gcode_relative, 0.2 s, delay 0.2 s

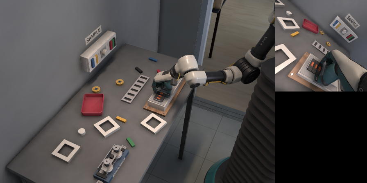R 471 -350 64, 0 0 -100, 61 -80 0, 26, tips 16 17 124, 15 72 125, 7 45 63, -10 43 56, -22 41 51. Base. Camera 1017 541 1042, -31 -66 -68, -90 43 0

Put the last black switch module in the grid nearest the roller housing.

G91 G1 X0.0 Y0.0 Z0.0 A0.0 B0.0 C0.0 S34.1
M100 (thumb) -0.1 -4.9 -0.2
M100 (index) -0.4 5.1 0.0
